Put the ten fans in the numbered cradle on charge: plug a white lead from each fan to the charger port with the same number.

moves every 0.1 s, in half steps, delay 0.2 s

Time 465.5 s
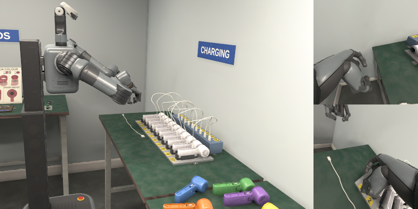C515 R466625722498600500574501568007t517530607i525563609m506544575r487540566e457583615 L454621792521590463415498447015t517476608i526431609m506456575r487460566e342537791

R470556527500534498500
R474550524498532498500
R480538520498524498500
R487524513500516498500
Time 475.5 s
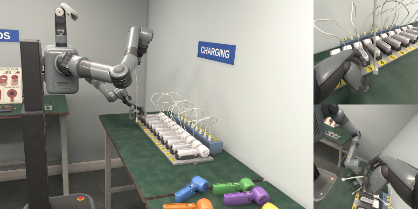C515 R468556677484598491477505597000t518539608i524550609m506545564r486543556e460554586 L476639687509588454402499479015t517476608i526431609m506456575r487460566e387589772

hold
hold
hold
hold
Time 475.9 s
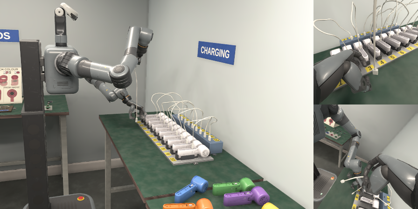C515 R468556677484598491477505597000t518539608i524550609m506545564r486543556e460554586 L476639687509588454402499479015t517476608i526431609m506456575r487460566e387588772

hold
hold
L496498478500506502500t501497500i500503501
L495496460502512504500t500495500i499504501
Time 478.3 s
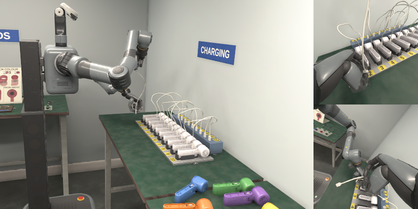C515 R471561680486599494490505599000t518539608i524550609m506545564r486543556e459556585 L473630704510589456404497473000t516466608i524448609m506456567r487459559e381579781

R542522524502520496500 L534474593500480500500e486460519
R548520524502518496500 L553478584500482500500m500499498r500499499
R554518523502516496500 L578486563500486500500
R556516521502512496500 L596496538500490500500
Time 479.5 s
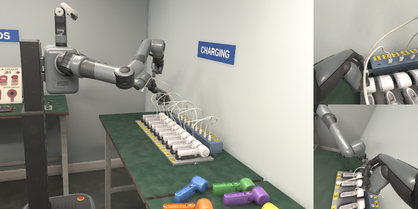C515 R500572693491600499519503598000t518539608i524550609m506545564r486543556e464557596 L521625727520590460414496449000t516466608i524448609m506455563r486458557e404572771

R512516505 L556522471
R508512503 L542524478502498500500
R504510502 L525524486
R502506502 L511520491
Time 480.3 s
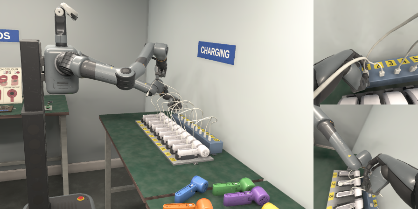C515 R505577695492600498522503598000t518539608i524550609m506545564r486543556e464559599 L539632719521590461415497447000t516466608i524448609m506455563r486458557e420574747

hold
hold
L500504500500502498500
L500508500
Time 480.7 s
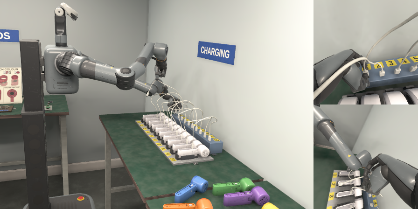C515 R505576695492600498522503598000t518539608i524550609m506545564r486543556e464559599 L539632719521590461415497447000t516466608i524448609m506455563r486458557e420574747

L498510498498502498500
L500508498
L500508500500502500500
L500508500500502500500
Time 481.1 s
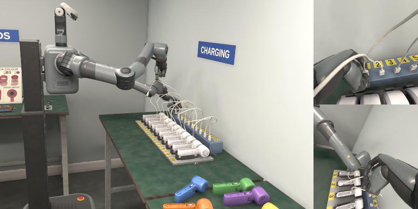C515 R505576695492600498522503598000t518539608i524550609m506545564r486543556e464559599 L538634718522589460415498448000t516466608i524448609m506455563r486458557e419575746

L500510500
L498512500
L498508500
hold
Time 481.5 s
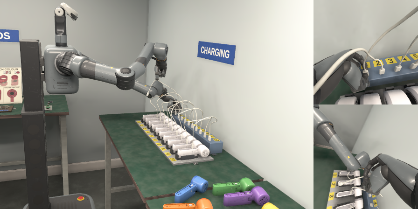C515 R505576695492600498522503598000t518539608i524550609m506545564r486543556e464559599 L539636718522589460414498449000t516466608i524448609m506455563r486458557e419575746

Lt505484492i499516488r500499500
hold
L500508500
L498512500500498502500
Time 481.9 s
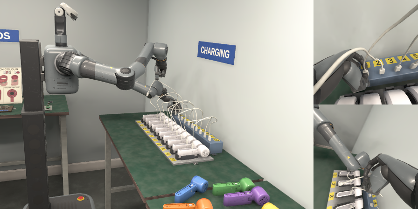C515 R505576694492600498522503598000t518539608i524550609m506545564r486543556e464559599 L539636719522589460414498449000t517466608i524448609m506455563r486457556e419576745

L498514500500496500500
L498518500500496500500
L498518500
L498518500
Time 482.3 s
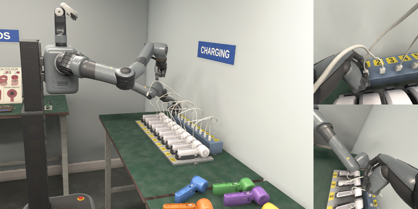C515 R505576694492600498522503598000t518539608i524550609m506545564r486543556e464559599 L539637719523589460415498447000t517466608i524448609m506455563r486457556e419577744

L498520500
hold
hold
L498514500
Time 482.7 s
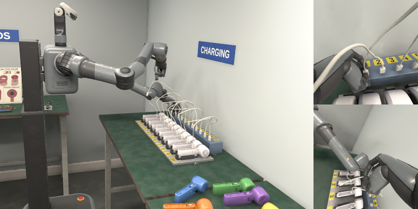C515 R504576694492600498522503598000t518539608i524550609m506545564r486543556e464559599 L539638719523589460415498447000t517466607i524448609m506455563r486457556e419577744

L498508498
L498506498
hold
hold
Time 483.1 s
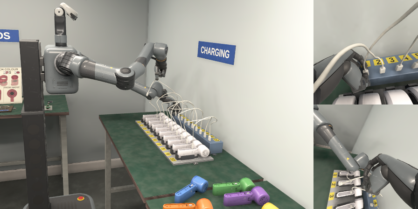C515 R505576694492600498522503598000t518539608i524550609m506545564r486543556e464559599 L539638719523589460415498447000t517466607i524448609m506455563r486457556e419577744

R500500500
Lt502488495i499512492
L500504498t501496498i500505497
L500500498t500501500i500499500
Lt500501500e502492504
L500498502t500502500i500498500
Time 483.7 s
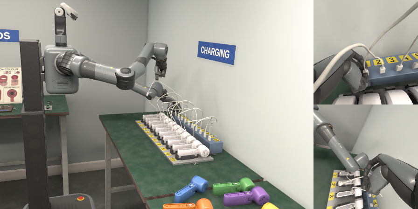C515 R505576695492600498522503598000t518539608i524550609m506545564r486543556e464559599 L539637719523589460415498447000t517466607i524448609m506455563r486457556e419577744

L495486516t500503500i500498500
R500500500 L489472533t500506500i501493499m500500502r500501502
R501502506 L479458554t500510500i501486500m500501505r500501505
R501508512 L470446569t500509501m500502507r500501505
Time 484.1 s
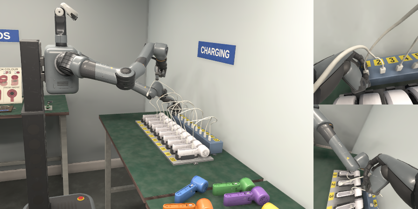C515 R505576694492600498522503598000t518539608i524550609m506545564r486543556e464559599 L538636720522589460415498447002t517469608i525445609m506455563r486457556e419575746

R504516522 L462440576t500504500m500501507r500501505
R507522530 L454440570t500499500m500500506r500501505
R507526536 L443444557m500499504r500501504e446470577
R507530538 L430448544r500501503e438466576
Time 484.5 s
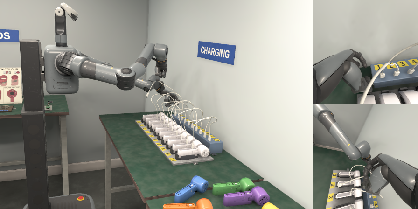C515 R506579698492600498522504598000t518539608i524550609m506545564r486543556e465560602 L531624735523589460415498447017t517478608i526432609m506457571r487458562e409571766

R507530540 L418454529500500502500
R508530541 L411462514500498502500m500500501
R510530541 L411482488500496502500
R509532539 L414504461502492504500
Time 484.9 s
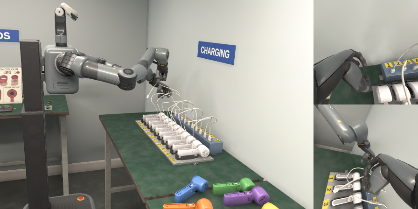C515 R508585706491600498521504598000t518539608i524550609m506545564r486543556e466562610 L515613744523589461416498446016t517476608i526432609m506456574r487460566e394565780

R509528535 L428520436505488508500
R509524529 L445528422505488512500
R506520524 L461524419508488517500e532512479
R504516518 L473514424508490521500
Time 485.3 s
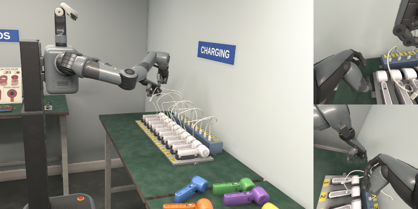C515 R510592715491600498521504598000t518539608i524550609m506545564r486543556e466563618 L498614735523591465420497440015t517476608i526432609m506456575r487460566e388568783

R503510512 L487502443508494519500
R503506508 L493500464505496516500
L497498484
hold
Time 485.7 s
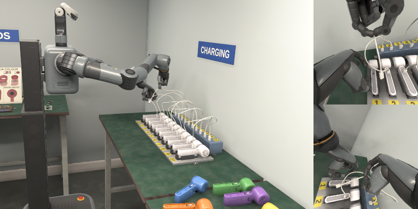C515 R510595718492600498522504598000t518539608i524550609m506545564r486543556e465563620 L493617722514595470424490435015t517476608i526432609m506456575r487460566e396569778

R498500502 L500500502
hold
R500500500
hold
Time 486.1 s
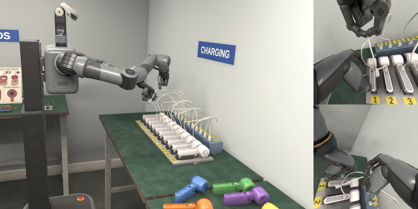C515 R511595719492600498522504598000t518539608i524550609m506545564r486543556e465564621 L493617720511595471425489434015t517476608i526432609m506456575r487460566e398569777

R492500501e501494492 L492500501
R478502504e499500486 L476502504
R462504505 L458504506
R447508509 L444508507
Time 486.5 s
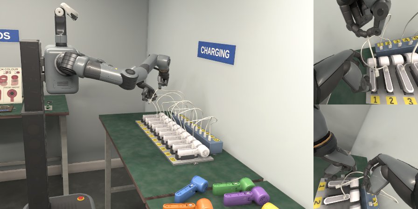C515 R510595719492600498522503598000t518539608i524550609m506545564r486543556e465563620 L492617720510595471425488434015t517476608i526432609m506456575r487460566e396569778

R449508509 L446508507
R462506507 L462506505
R480504504 L480502502
L492502501
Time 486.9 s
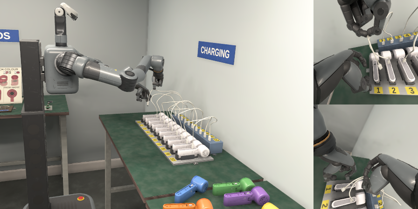C515 R500597721492600498522503598000t518539608i524550609m506545564r486543556e465566617 L481618722511595471425489434015t517476608i526432609m506456575r487460566e389569782

hold
hold
hold
hold
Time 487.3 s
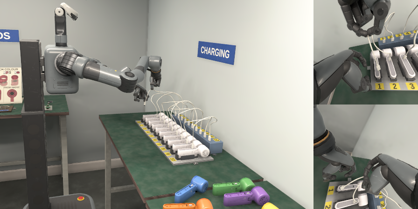C515 R498597721492600498522504598000t518539608i524550609m506545564r486543556e465566617 L479619722511595471425488434015t517476608i526432609m506456575r487460566e388569782

hold
hold
hold
hold
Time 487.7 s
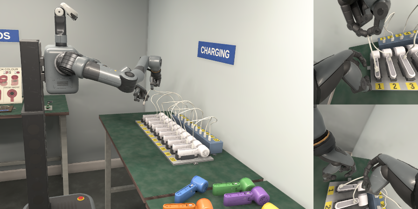C515 R498597721492600498522504598000t518539608i524550609m506545564r486543556e465566617 L479619722511595471425488434015t517476608i526432609m506456575r487460566e388569782

hold
hold
L512506479496494502500t500497500i500504500e523504486
L523510462494488503500t500495500i499506500
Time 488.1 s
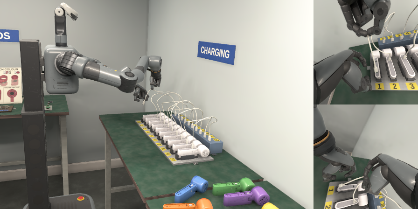C515 R498597721492600498522504598000t518539608i524550609m506545564r486543556e465566617 L479619722511595471425488434015t517476608i526432609m506456575r487460566e388569782

L521508464492486503500
L510504481492486501500i499506500
L503500494i499506500
Lt500499500i499506500
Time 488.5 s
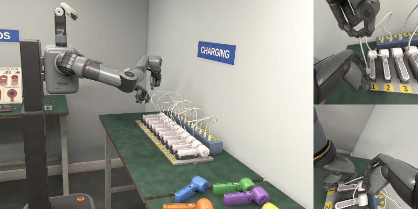C515 R498597721492600498522503598000t518539608i524550609m506545564r486543556e465566617 L483620716511594468431484429008t517471608i525437609m506456575r487460566e394572778

L498498500500500500500t500498500i499506500
Lt500497500i499506500
Lt500496500i500506500
Lt500496500i500504499
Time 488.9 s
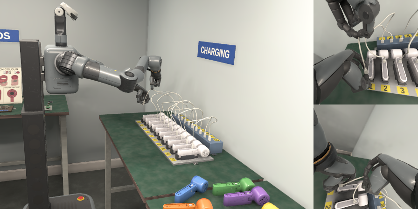C515 R498597721492600498522504598000t518539608i524550609m506545564r486543556e465566617 L483620716512594467433483428003t517470608i525444610m506456575r487460566e394572777

Lt500500499i500502499
Lt501495497i500505496m500500499r500500499
Lt502490495i499510493m500500497r500500497
Rt502514492i499487490r500500501 Lt502486493i499512491
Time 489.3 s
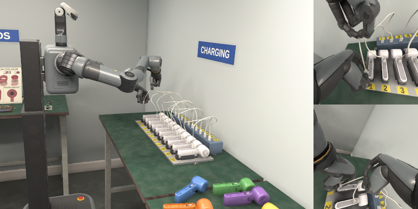C515 R498597721492600498522504598000t518539608i524550609m506545564r486543556e465566617 L483620716512594467433483428000t517468608i524448609m506456575r487460566e394572777

Rt501506496i500497495m500499504r500499504 Lt502487494i499511492m500500497r500500497
Rt500496499i501508499m500499508r500498508 Lt502486494i499513492m500500497r500500497
Rt499492500i501511500m500500508r500499507 Lm500500497
Rt499490501i501511501m500500506r500500506 Lm500500497r500500497
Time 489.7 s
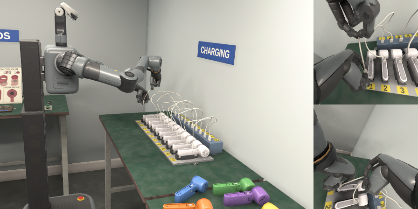C515 R498597721492600498522504598000t518539607i524551609m506544566r487542559e465566617 L483620716512594467433483428000t516466607i524449608m506456571r487460563e394572777

Rt499494501i500506501m500500504r500499504 Lm500500497r500500497
Rt500498500
Rr500499501 Lt504486493m500500497r500499498
R505492494m500500501 L504504504500502498500
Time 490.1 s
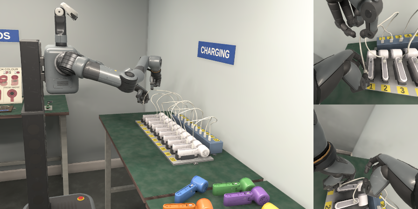C515 R498597721492600498522504598006t517530608i525562609m506544574r487541566e465566617 L483620716512594467433483428000t516466608i524449609m506456568r487460559e394572777

R514478481 L513514513499508492500
R523460462 L524526524499516486500m500499498r500499499
R529442443 L537534531498522480500
R530436433 L551536532496522478500
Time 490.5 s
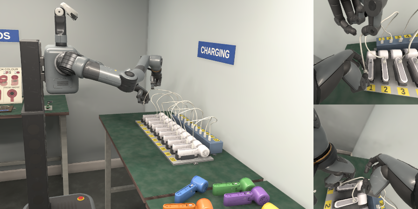C515 R500594718492600498522503598006t517530607i525562609m506544575r487540567e465564614 L485622717514593466429485431000t516466608i524450609m506456565r487459558e392573779

R528436433500500500500 L558536525494520480500e496510498
R521450444 L555532513495516484500
R515464461 L545530506497510488500
R508480479 L528528502499506492500
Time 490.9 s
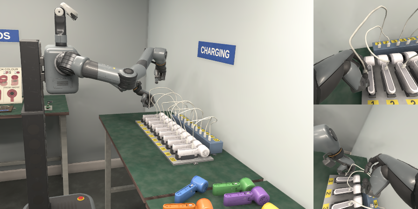C515 R506580704492600499522503598006t517530607i525562609m506544575r487540567e466559606 L496630723521590461418494443000t516466608i524449609m506455564r487458557e391576778

L514522499
L506514501
R498500500
hold
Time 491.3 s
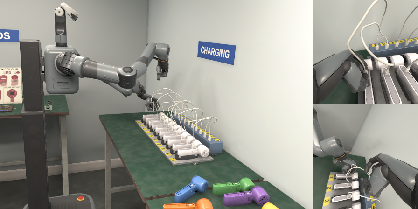C515 R508577700492600499522503598006t517530607i525562609m506544575r487540567e466558605 L502635723523588459416497446000t516466608i524450609m506455564r487458557e392579776

hold
hold
L498502498502500502500
L500506498504500504500
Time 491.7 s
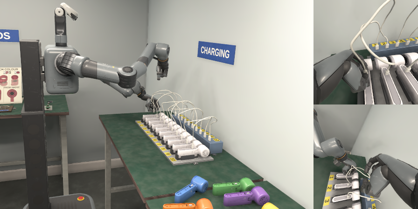C515 R508577700492600499522503598006t517530607i525562609m506544575r487540567e465558605 L502636723524588459416498446000t516466608i524450609m506455564r487458557e392579776

L500506498
L500506498502500502500
L500506498
L500508500
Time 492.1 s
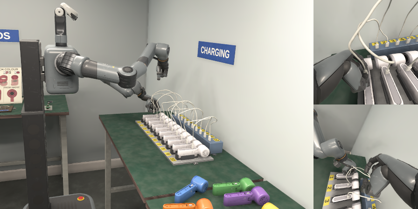C515 R508577700492600499522503598006t517530607i525562609m506544575r487540567e466558605 L502637723522589461416497446000t516466608i524450609m506455564r487458557e393579775

L500510500
L500510500
L498508500
hold
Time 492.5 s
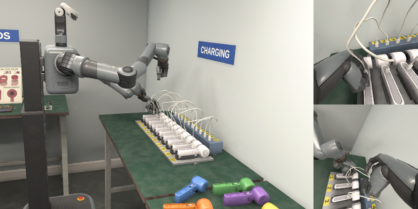C515 R508577700492600499522503598006t517530607i525562609m506544575r487540567e466558605 L502638723522590461416497446000t516466607i524449609m506455564r487458557e393580774

hold
hold
hold
L500510500500506500500t504485492r500499499
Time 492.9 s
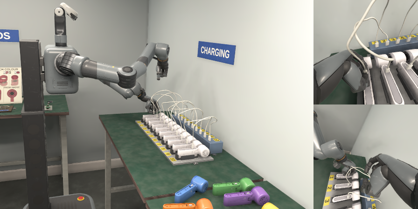C515 R508577700492600499522503598006t517530607i525562609m506544575r487540567e466558605 L502638723522590461416498446000t516466607i524449609m506455564r487458557e393580774

L498514500500510500500t504484492i499514490
L498518502
L498520502
L496522500504500496500
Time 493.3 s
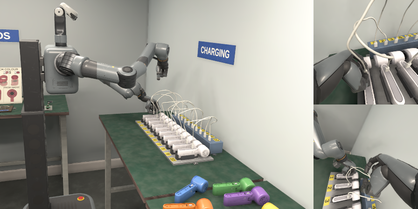C515 R507577700492600499522503598006t517530607i525562609m506544575r487540567e466558605 L502639723521589460413498450000t517466607i524449609m506455564r486457556e393579775

L498512498503500492500
L500508500498500504500
L502510500494500519500e522476500
L500508500497500510500e512484501
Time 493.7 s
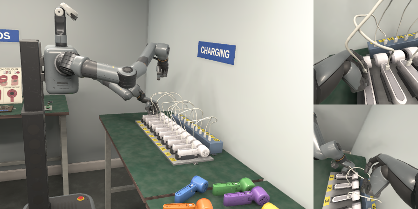C515 R508577700492600499522503598006t517530607i525562609m506544575r487540567e465558605 L502640723523589462413501450000t516464606i524450608m506455564r486457556e392581775

L496508500503500494500e492508501
L496502498
L498498498500500500500
hold
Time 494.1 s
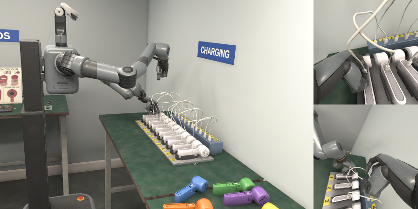C515 R508577700492600499522503598006t517530607i525562609m506544575r487540567e465558605 L502640723521590461413499450000t515464606i524450608m506455564r486457556e393579775

Lt506485493i499514490
hold
hold
Lt505488495i499512493
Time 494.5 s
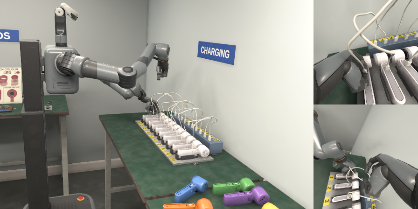C515 R508577700492600499522503598006t517530607i525562609m506544575r487540567e466558605 L502640723520590461413497450000t515464606i524450608m506455564r486457556e393579775

L500498498t502495498i500505497
L498492500502496500500t500501500i500499500
L496488504504492500500t500501500
L496490504t500502499i500499499
L498496502500496500500t500502500i500498500
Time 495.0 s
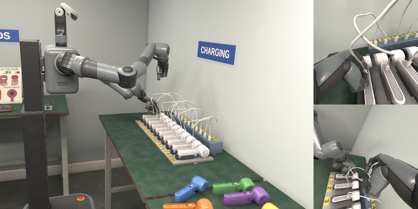C515 R508577700492600498522503598006t517530607i525562609m506544575r487540567e466558605 L502640723520590461414498449000t515465607i524449609m506455564r486457556e393579775

Lt501503500i500497500
Lt501502500
Li500498500m500500501r500501501
Lt503495501i500504500m500501511r500503511
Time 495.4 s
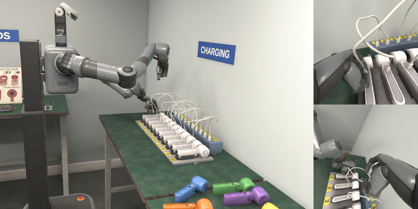C515 R508577700492600499522503598006t517530607i525562609m506544575r487540567e466558605 L501638723522590463416498446001t514468607i524447609m506455564r486457556e393579775

L500500500502502500500t502495501
Lt502500501i500501500
L500500500t501497498i500503497m500500502r500500501
L500500500500500502500t501493496i499507494m500500497r500500497
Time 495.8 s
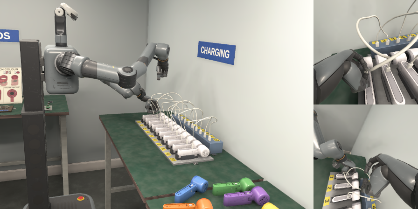C515 R508577700492600499522503598006t517530607i525562609m506544575r487540567e465558605 L501638723522590463415499447000t517466608i524447610m506456573r487460566e393579775

Lt501495498i500504497
Lt500494498i499506497m500500497r500500497
Lm500500497r500500497
Lm500500497
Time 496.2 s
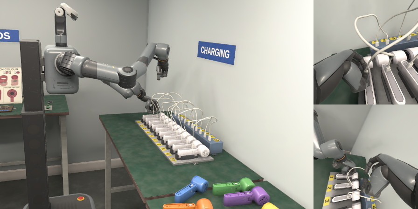C515 R508577700492600499522503598006t517530607i525562609m506544575r487540567e466558605 L501639723521591463415498447000t517466607i524448608m506456571r487460564e393579775

Lm500500497r500500497
hold
Lm500500497r500500497
L500494500
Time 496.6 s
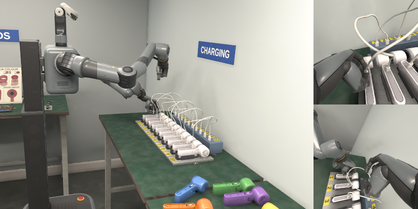C515 R508577700492600499522503598006t517530607i525562609m506544575r487540567e466558605 L501638723521591463415498447000t516466607i524448609m506456568r487460560e393579775

L500488498
L500488498496500498500m500499498r500499499
L500494500490500497500
L500500502481498494500
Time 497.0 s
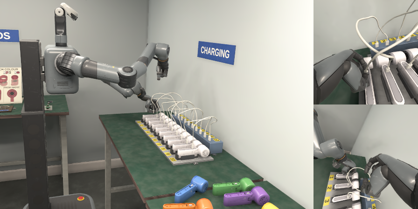C515 R508577700492600499522503598006t517530607i525562609m506544575r487540567e466558605 L501637723521591463415498447000t516466607i524448609m506456566r487460558e393578775

L500502502477496492500m500500499r500499499
L500504500477496492500
L502502500477498492500
L502502498481498492500e484510501
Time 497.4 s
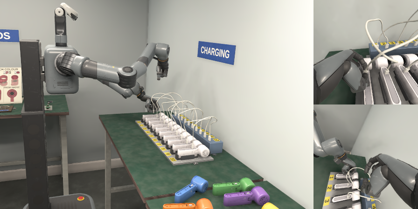C515 R508577700492600499522503598006t517530607i525562609m506544575r487540567e466558605 L502637723526582450416494446000t516466607i524448609m506455564r487458557e389581776

L500500500485498493500
L498502500490500497500
L500500500494500497500
hold
